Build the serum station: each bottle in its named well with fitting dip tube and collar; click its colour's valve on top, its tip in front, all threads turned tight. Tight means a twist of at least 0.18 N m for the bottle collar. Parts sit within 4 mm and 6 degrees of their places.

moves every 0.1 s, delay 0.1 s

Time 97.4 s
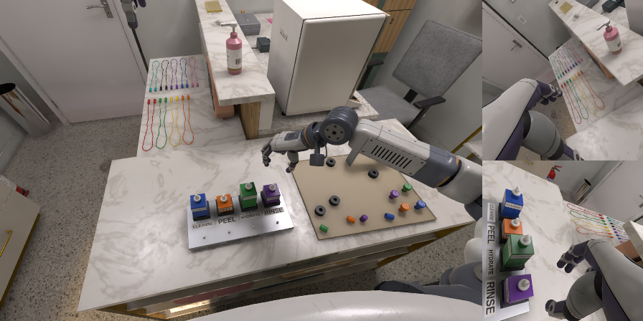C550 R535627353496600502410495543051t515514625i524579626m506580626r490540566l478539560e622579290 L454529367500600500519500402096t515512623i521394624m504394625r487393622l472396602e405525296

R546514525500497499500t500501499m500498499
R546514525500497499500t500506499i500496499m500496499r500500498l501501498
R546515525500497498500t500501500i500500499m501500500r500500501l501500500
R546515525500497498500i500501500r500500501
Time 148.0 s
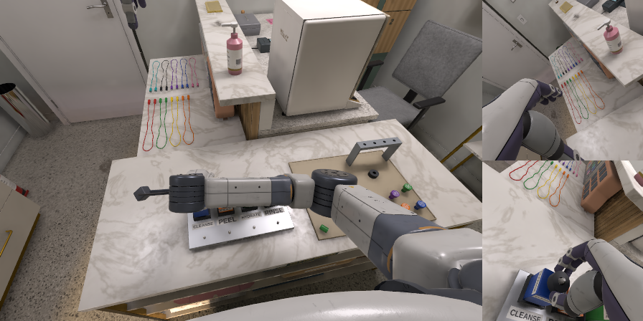C550 R470638331499600500494500600029t514525625i525568625m507568626r489543556l478542551e556603313 L454530367500600500519500402096t515512623i521394624m504394625r487393622l472396602e406525297

R501500501500448499500t500495500i500506500m500506500r500498502l500499502e544475516
R500500500500442500500i499503500m500504500r500499504l500499503
R499500500499441500500t500498500r501497504l501498506
R499500499499442500500r500499506l500500504e526464515
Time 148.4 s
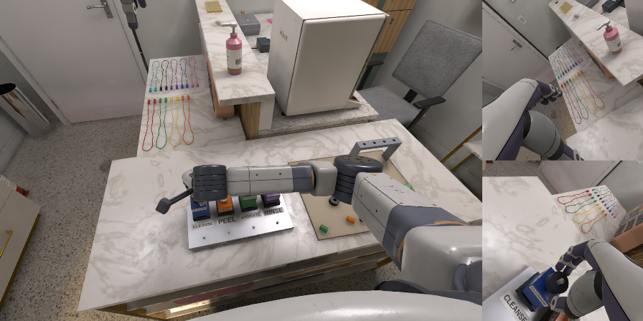C550 R469638331501600501430500571039t515520625i524574625m507574625r490542558l478540553e571592319 L454529367500600500519500402096t515512623i521394624m504394625r487393622l472396602e405525296

R499499500499447501500r500499503l500500502e514458518
R499499501499453501500r500500502l500500502
R499499502500457501500r500500502
R499499501500458501500
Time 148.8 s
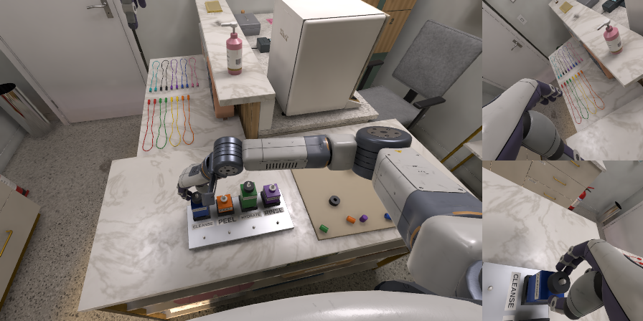C550 R469638331501600500401501515039t515520625i524573625m507574625r490540562l478540557e574580324 L454529367500600500519500402096t515512623i521394624m504394625r487393622l472396602e405525296

R499499501499457501500r500500502l501500501
R499499500499456500500r500500502l501500501
R499500499500451500500
R499500498500445500500l500499501
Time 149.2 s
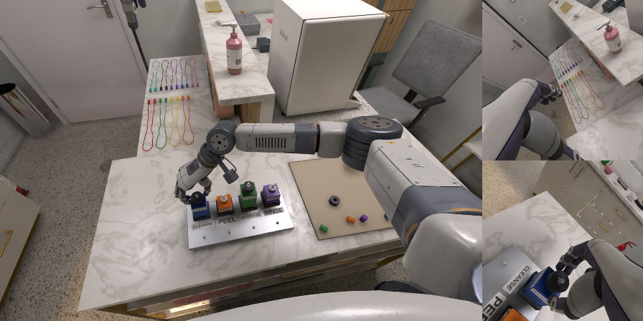C550 R469638331501600500410501456039t515520625i524573625m507574625r490540565l479540558e567577326 L454529367500600500519500402096t515512623i521394624m504394625r487393622l472396602e405525296

R499500498499442500500
R499500499500441500500e441491500
R500500499500441500500e441484498
R500499499500445499500t500506500i500495500m500495500
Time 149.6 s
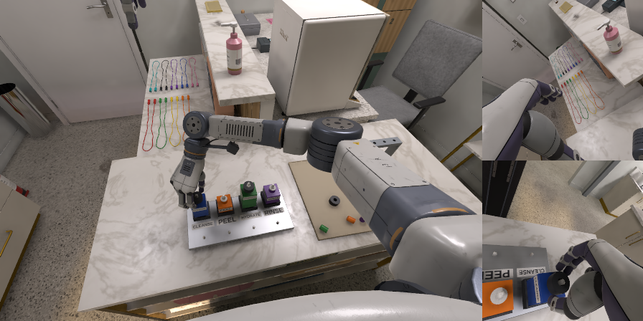C550 R469638330500600500468500405039t515520625i524573625m507574625r490540566l478539559e547577327 L454529367500600500519500402096t515512623i521394624m504394625r487393622l472396602e405525296

R501499500500463499500
R501500500501484499500t500506500i500495500m500495500
R502501501t500502500i500495500m500495500
Rt500500499i500501500m500495500
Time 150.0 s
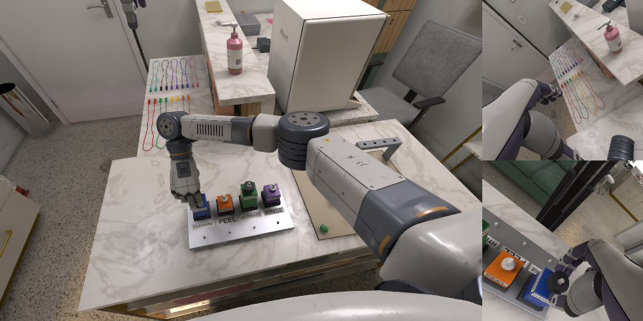C550 R469638330500600500522500402030t515524625i524569625m507569625r490540566l478539559e533573326 L454529367500600500519500402096t515512623i521394624m504394625r487393622l472396602e405525297

Rt501506498i500498499m500498499
Rt501516496i499496499m500497498r500500498l501501498
Rt502519495i499493498m500495497r500500497
Rt501517496l501501497
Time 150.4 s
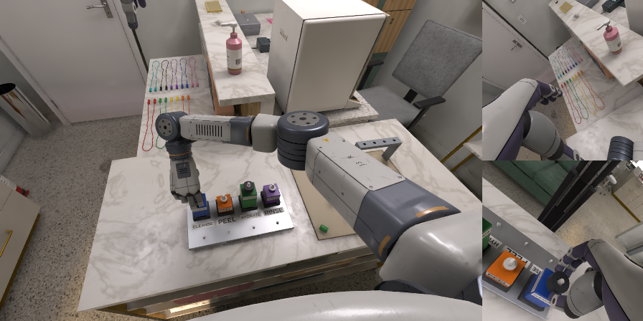C550 R469638330500600500521500402027t515526624i524569625m507568625r490540565l479539558e533573325 L454529367500600500519500402096t515512623i521394624m504394625r487393622l472396602e405525296

R500500500500505500500t501515497i499492498m499493498r500500497
R500500501500525500500r500500497l500500498e522502505
R500501501500546500500l500500498
R501501501500556501500t502516496i499491498m500492497r500500497l500500498e556508507
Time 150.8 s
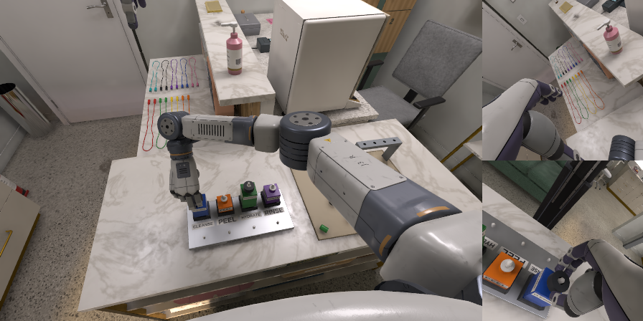C550 R469638330501600500508500400027t514526624i524568625m506568625r490540562l479540556e536574326 L454529367500600500519500402096t515512623i521394624m504394625r487393622l472396602e405525296

R501500501500558501500t503518495l500501498
R501500501500559501500t503520494i498490498m500491497r500501497l500501498
R500500501500559501500t504521494i498489498l500501498e553499499
R500500500500552501500i498489497r500501498l500501498
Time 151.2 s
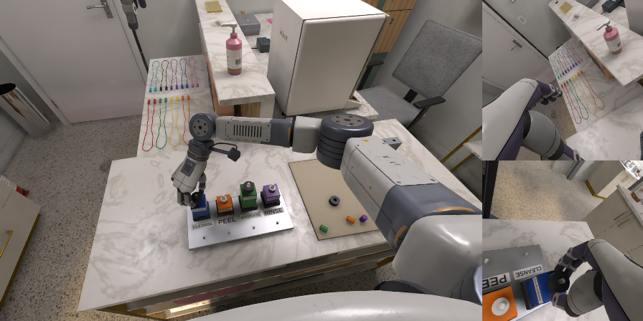C550 R469638331501600500426501432026t514527624i524568625m506567625r490540558l478541553e563576327 L454530367500600500519500402096t515512623i521394624m504394625r487393622l472396602e405525296

R500500500500546501500m500491497r500501499
R501500500500543500500e523495498
R501500500500541500500t503519494i498490497m500492497r499501499
R500500500500540501500t502516496i499492498m500494498r499501499
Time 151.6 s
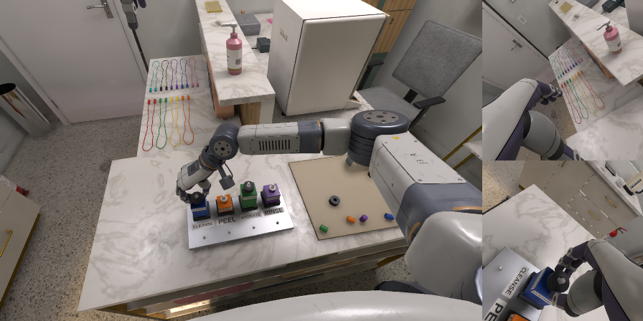C550 R469638331501600500401501484026t514527624i524568625m506567625r490541557l478542551e572574327 L454529367500600500519500402096t515512623i521394624m504394625r487393622l472396602e405525296

R500500500500540500500t503518495i498490498m500493498r500501499
R500500500500544500500t502516496i499491498m500494498r500501499
R500500500501548500500t503518495i498490497m500492497
R500500501501553500500t503520494i498489497m500491497
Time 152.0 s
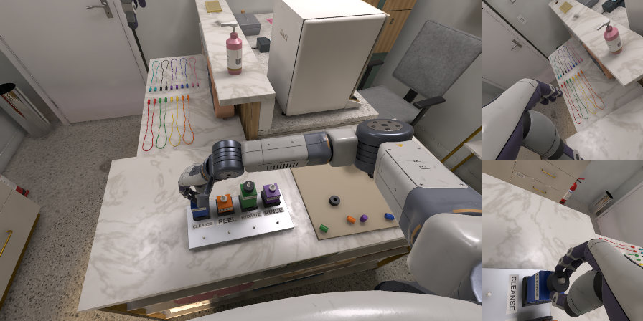C550 R469638331500600500412500548026t514526624i524568625m506567625r490543556l478542551e573583323 L454529367500600500519500402096t515512623i521394624m504394625r487393622l472396602e405525296

R500501501501557500500t503521494
R500501500500559500500e455530488
R500500500500557499500t503517496i499491498m500493498
R500500500500538499500t501506498i500496499m500497499
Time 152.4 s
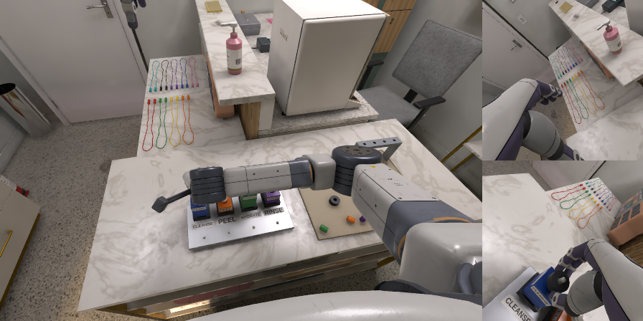C550 R469638331499600500473500596026t514527624i524568625m506567625r490543556l478542551e557595318 L454529367500600500519500402096t515512623i521394624m504394625r487393622l472396602e405525297

R500501500501513499500t500499500i500501500m500501500
R501501501501482499500t500497500i500503500m500503500
R501501501500458499500t500496500i499505500m500505500e536479512
R501500501500445499500i500504500
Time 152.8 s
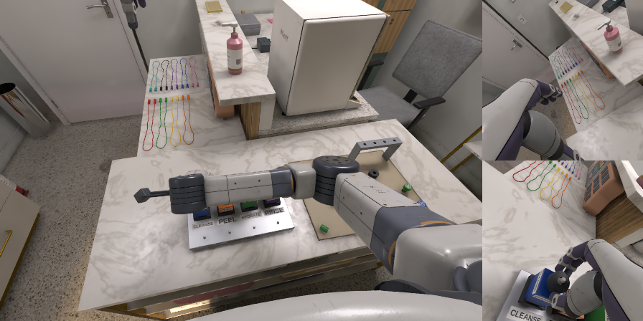C550 R469638331500600501477499597031t514524624i524570625m506569625r490543556l478542551e561594319 L454529367500600500519500402096t515512623i521394624m504394625r487393622l472396602e405525297

R500500500499442499500i500501500
R499500499499443500500t500498500r500500501e533467511
R499500500499446500500r500497503l500500503e521460514
R499499500499451501500t501499500i500501500m500501500r500498506l501498505e509458515
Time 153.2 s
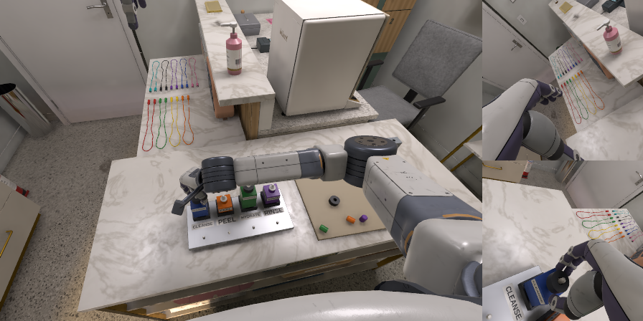C550 R469639331501600500420501560037t514521624i524573625m506573625r490543556l478542551e571585323 L454530367500600500519500402096t515512623i521394624m504394625r487393622l472396602e405525296

R499499501499458501500i500501500r500499504l500499503
R500499502500461501500r500500506l501498505
R500499501500462501500
R499499500499462500500r500500504
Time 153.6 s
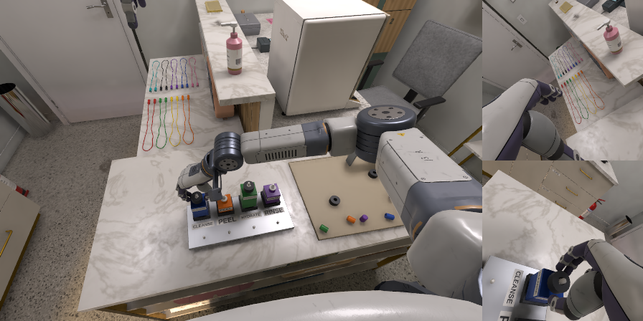C550 R469638331501600501400501501038t515520624i524573625m506573625r490540562l478540556e573571328 L454529367500600500519500402096t515512623i521394624m504394625r487393622l472396602e405525296

R498499500499461500500l500500502e482516498
R499500499500457500500l500500501
R500501499500450500500
R499500499500443500500
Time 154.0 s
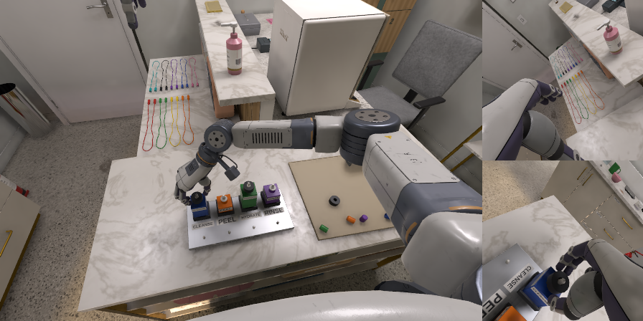C550 R469638331501600501419501441038t515520624i524573625m506573625r490540566l479539560e561575328 L454529367500600500519500402096t515512623i521394624m504394625r487393622l472396602e405525296

R499500499499441500500
R499500499500441500500
R500500499501442500500e444490494
R500499499501454499500t500505500i500495500m500495500
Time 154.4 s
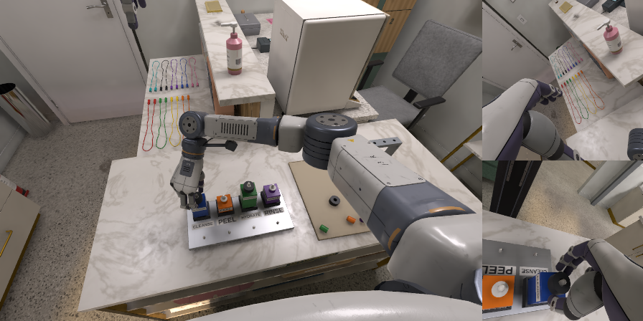C550 R469638330499600500479500402038t515520624i524573625m506573625r490540566l479539560e544576327 L454529367500600500519500402096t515512623i521394624m504394625r487393622l472396602e405525296

R501500500501475499500
R501500501501491499500i500495500m500495500
Rt500504500i500495500m500495500
Rt500499500i499500500m500495500
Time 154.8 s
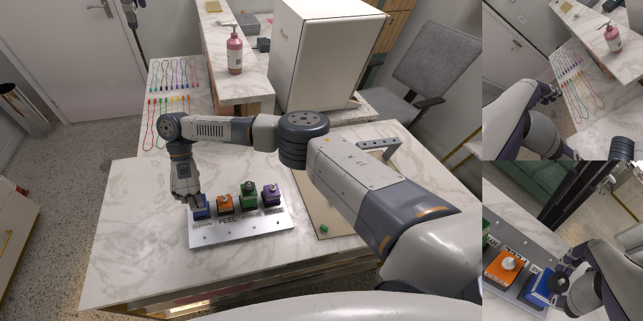C550 R469638330500600500522500402030t515524624i524569625m506568625r490540566l479539560e533573326 L454529367500600500519500402096t515512623i521394624m504394625r487393622l472396602e405525297

Ri500501500m500495500
Rt501509498i499496499m500498499l500500499
R500500500500504500500t501518496i499491498m500495497r500500497l501500497
R500501501500523500500t501515497i499493499m500497498
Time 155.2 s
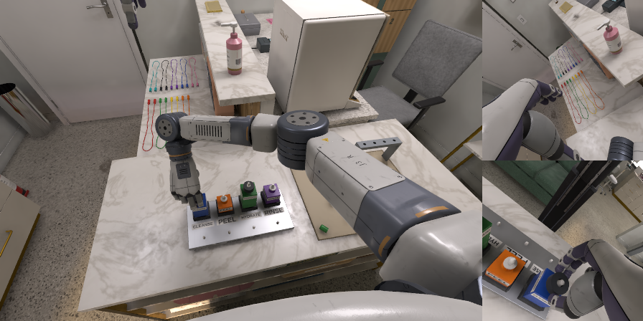C550 R469638330500600500522500402029t515523624i524568625m506565626r490540566l479539559e532573325 L454529367500600500519500402096t515512623i521394624m504394625r487393622l472396602e405525296

R500501501500544500500t501514497i499493499m500494498r500500497e541507507
R501500502500557500500t502516496i499492498m500493497r500500497l501500498
R501500501500560501500t503518495i499491497m500492497l501500498e560506505
R501501501500559501500t503520494i499490497m499491496r500500497l500500498
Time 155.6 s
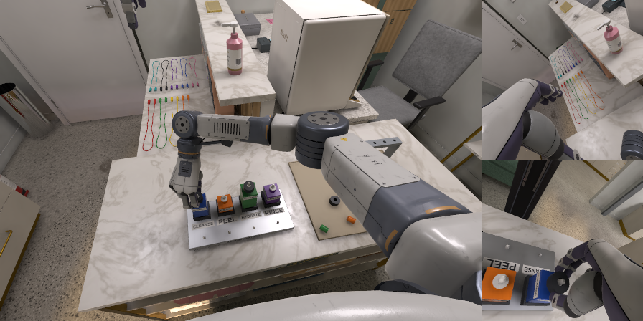C550 R469638330501600500461501408026t514525624i523567626m506566625r490540562l479539556e552576328 L454529367500600500519500402096t515512623i521394624m504394625r487393622l472396602e405525296

R501500501500558501500t503521494i499489497m499490496r500500497l500500498
R500500501500553501500l500500498e543493499
R501500501500547501500r500501497l500501498
R501500501501542501500e523494498
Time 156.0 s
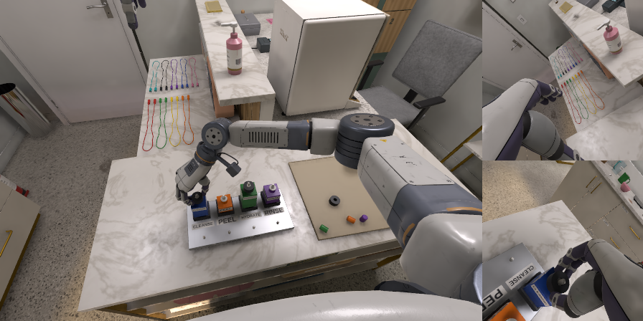C550 R469638331501600500411501454026t514526624i524567625m506566625r490540559l479539553e567575327 L454529367500600500519500402096t515512623i521394624m504394625r487393622l472396602e405525296

R501500500500540500500
R500501499500539500500m500491497r500501499l500501499
R500501500500539500500
R501500500500543500500
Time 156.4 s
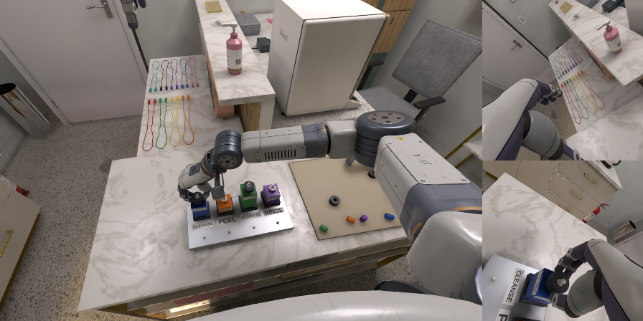C550 R469639331501600500400501510026t514526624i524567625m506566625r490541557l479540552e574575326 L454529367500600500519500402096t515512623i521394624m504394625r487393622l472396602e405525296

R501500501500547500500t504521494r499501499l500501499
R500500500501552500500
R500501500501556500500
R500501500501558500500
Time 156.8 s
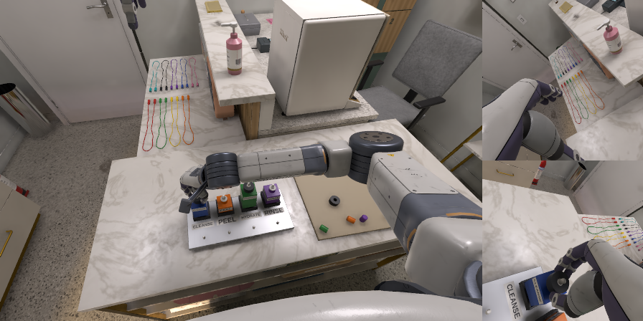C550 R469639331500600500427500568026t515526624i524567625m506566625r490542556l478542551e571586322 L454529367500600500519500402096t515512623i521394624m504394625r487393622l472396602e405525296

R500500500500559500500t503519495i498490497m500492497r500501500e451528487
R500500499500543499500t501509498i499495499m500496499
Rt500499500i500501500m500501500r500499500
R501500501500487499500t500498500i500503500m500503500r500499500
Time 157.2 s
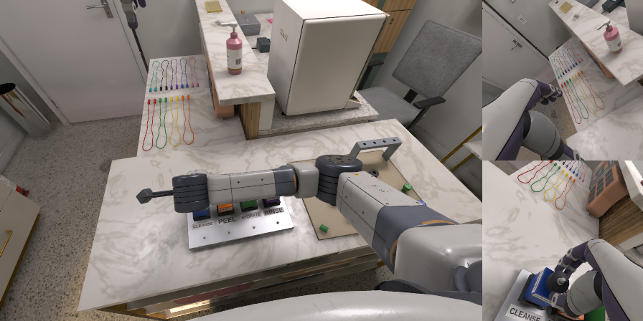C550 R470638331499600500495500600027t515525624i524567625m506566625r490543556l478542551e554597317 L454529367500600500519500402096t515512623i521394624m504394625r487393622l472396602e406525296

R501501501500461499500t500496500i500505500m500505500e534481511
R501501501500446499500t500496500
R500500500500442500500
R499500500500443500500t500499500i500501500m500502500r500500502l500499501e535467512
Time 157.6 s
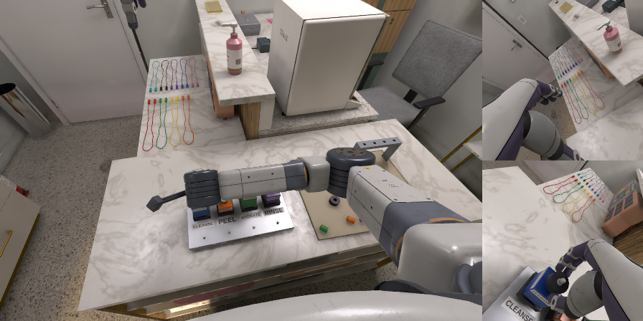C550 R469639331501600500445500583036t515521624i524572625m506571625r490542556l478542551e568589321 L454529367500600500519500402096t515512623i521394624m504394625r487393622l472396602e405525296

R499499499499445500500i500501500m500502500l500499503e522459515
R499499500499450500500r500499506l501498506e511457515
R499499501499456501500r500499504l500499504
R499499501499460501500
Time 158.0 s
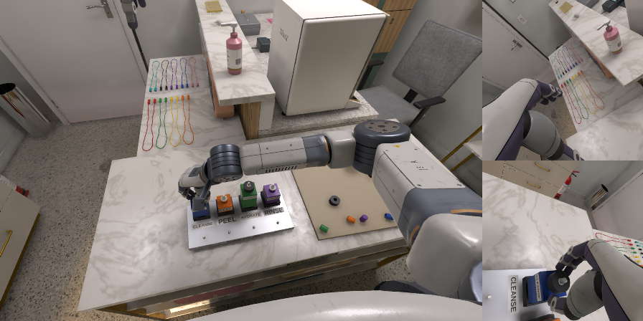C550 R469639331502600501403501525038t515520624i524573625m506573625r490541560l478540555e573573327 L454529367500600500519500402096t515512623i521394624m504394625r487393622l472396602e405525296

R499499501499462501500r500500502l500500502
R499499501500463501500
R499500500500462501500r500500502e484513499
R499500499500458500500r500500502l501500502e477521497
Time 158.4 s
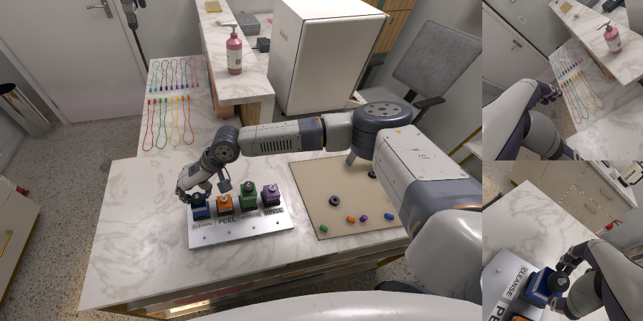C550 R469639331501600501402501478038t515520624i524573625m506573625r490541563l478540557e570570328 L454530367500600500519500402096t515512623i521394624m504394625r487393622l472396602e405525296

R499500499499450500500r500500502
R499500499499444500500r500500502
R499500499500442500500l500499501
R499500498500441500500r500499501e441491498
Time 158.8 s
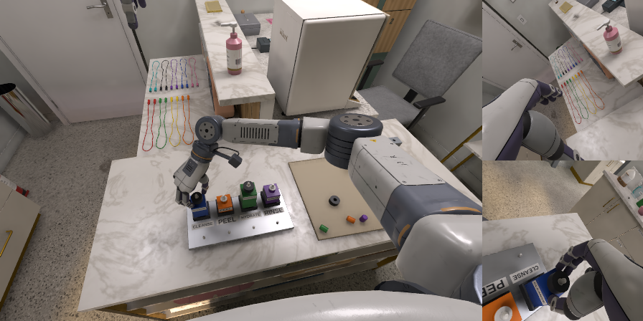C550 R469639331500600500438500422038t515520624i524573625m506573625r490541565l479540559e557577328 L454529367500600500519500402096t515512623i521394624m504394625r487393622l472396602e405525296

R500500499500442500500
R501499500501450499500t500505500i500495500m500495500
R501500500501470499500
R501500501501488499500t500505500i500495500m500495500
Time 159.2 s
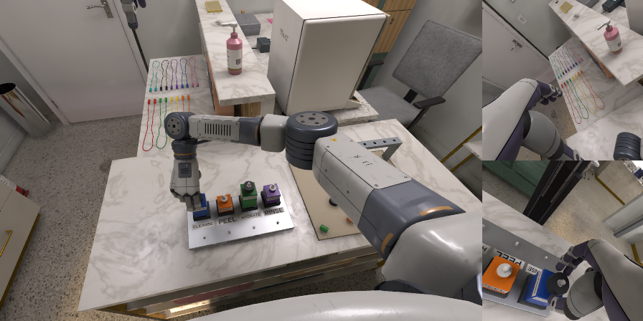C550 R469639330499600499511499401036t515521624i524572625m506572625r490540566l478539560e535574326 L454529367500600500519500402096t515512623i521394624m504394625r487393622l472396602e405525296

Rt500504500i500495500m500495500
Rt500499500i500499500m500495500
Rm500497500
Rt501509498i499496499m500498499l501500499
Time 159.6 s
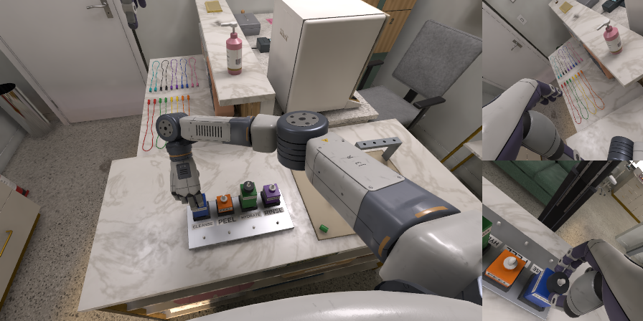C550 R469638330500600500522500402029t515523625i524568626m506566626r490540566l478539560e532573325 L454529367500600500519500402096t515512623i521394624m504394625r487393622l472396602e405525296

R500500500500503500500t501517496i499492498m500496497r500500497l501500497
R500500501500521500500t501512498i499495499m500497499
R500501501501542500500t501512497i499493498m500495498r500500497e538505508
R501501502501556500500t502514497i499492498m499494498r500500497l501501497
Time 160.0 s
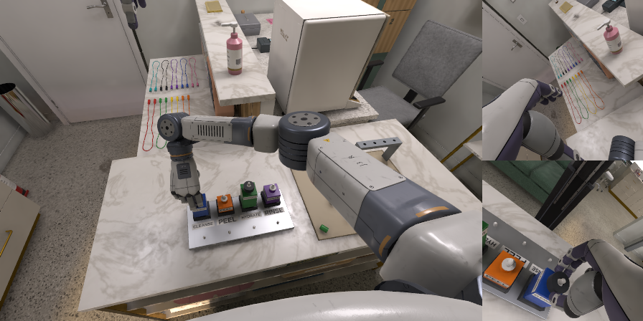C550 R469639330500600500511500401027t514525624i524567625m507566625r490540564l479539557e535574326 L454529367500600500519500402096t515512623i521394624m504394625r487393622l472396602e405525297

R501500501500559501500t502516496i499491498m499492497
R501500501500560501500t503518495r500500497e559506501
R500500502500559501500t503520494i498489497m500491496r500500497l500500498
R500500501500553501500t504521494m500490496l500500498e544492499
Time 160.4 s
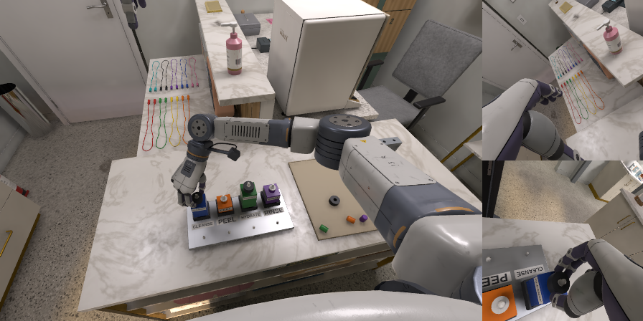C550 R469639331501600501429501430026t514526624i524567625m506566625r490540560l479540554e562576327 L454529367500600500519500402096t515512623i521394624m504394625r487393622l472396602e405525296

R501500501500546501500r500501498l500500498
R501500501500541501500r500501498l500501498e524492499
R501500500500539501500e518500497
R501500499500538500500
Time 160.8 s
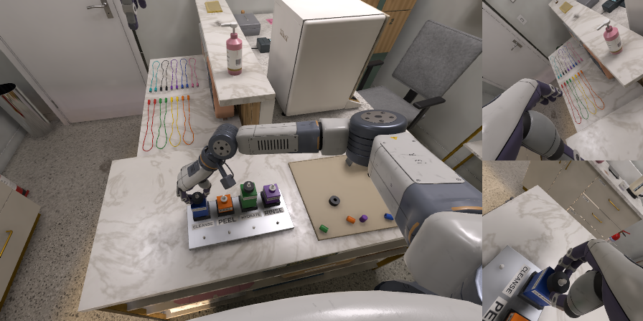C550 R469639331501600500402501480026t515526624i524567625m506566625r490540558l479540552e571574327 L454530367500600500519500402096t515512623i521394624m504394625r487393622l472396602e405525296

R501500499500539500500r499501499l500501499
R500500501500542500500
R500500501501546500500
R500500501501551500500m500491497r500502500
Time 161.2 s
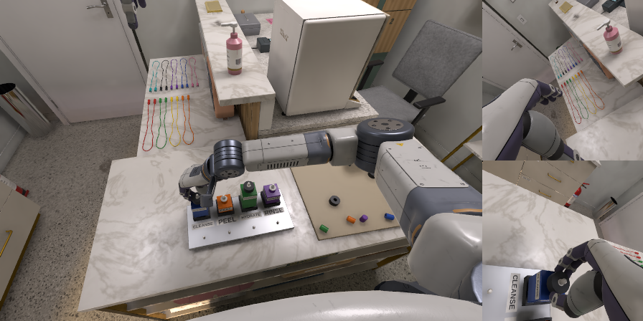C550 R469639331500600500406500535026t515526624i524567625m506566625r490541556l478541551e574579325 L454529367500600500519500402096t515512623i521394624m504394625r487393622l472396602e405525296

R500500500501556500500
R500501500500559500500e459531488
R500501499500560500500
R501500500500546499500t501511498i499494499m499495499
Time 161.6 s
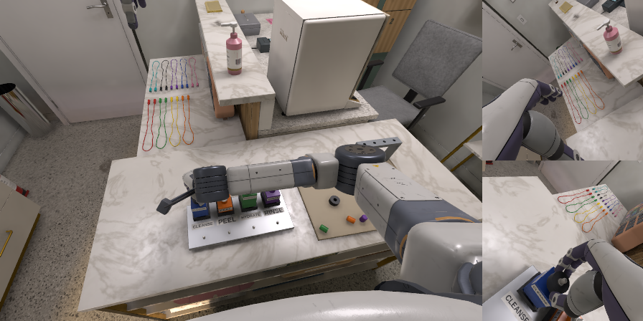C550 R469639331499600500456500590026t515526624i524567625m507566625r490543556l478541551e564593320 L454529367500600500519500402096t515512623i521394624m504394625r487393622l472396602e405525296

R500500499500523499500t500501500i500500501m499500500
R500500501500493499500t500498500i500502500m500502500
R500501501500466499500t500496500i500504500m501504500e528483512
R501501501500448499500t500496499i500505499m501505499
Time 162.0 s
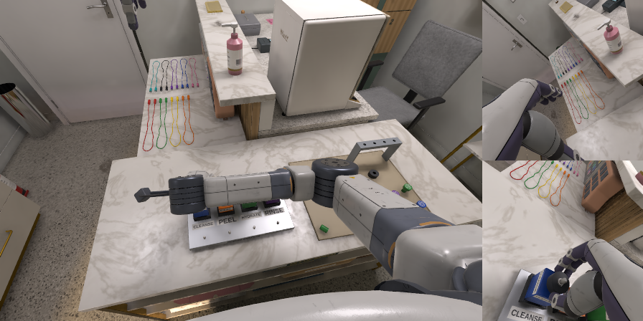C550 R470639331500600500484500599030t515523624i524569626m506567625r490543556l478541551e559595319 L454530367500600500519500402096t515512623i521394624m504394625r487393622l472396602e405525297

R501500500500442499500t500497500m500504500e543469513
R500499500500443500500m500503500r500499500
R499499499499446501500r500499502l500499503e525462513
R499500499499449501500t500501500m500501500r500497504e512458515
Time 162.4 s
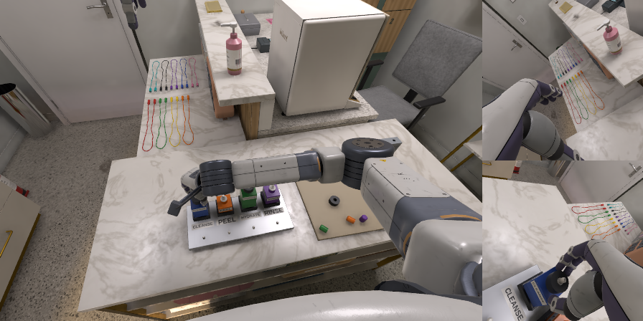C550 R469639331501600501425501566038t515520624i524573625m507572625r490543556l478541551e570586322 L454530367500600500519500402096t515512623i521394624m504394625r487393622l472396602e405525296

R499499501500456501500r500498507l501498506
R499499502500461501500r500500504l500500504
R499499501499463501500r500500503l500500502
R499499501499464500500r500500502l500500502
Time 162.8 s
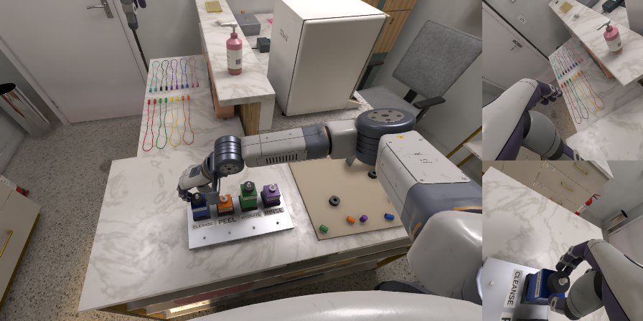C550 R469639331501600501400501501038t515520624i524573625m507573625r490541563l478540556e572570328 L454530367500600500519500402096t515512623i521394624m504394625r487393622l472396602e405525296

R499500500500463500500r500500502
R499499499500461501500r500500502e481521497
R499499499499455500500r500500502l501500501
R500501499499448500500l501500501
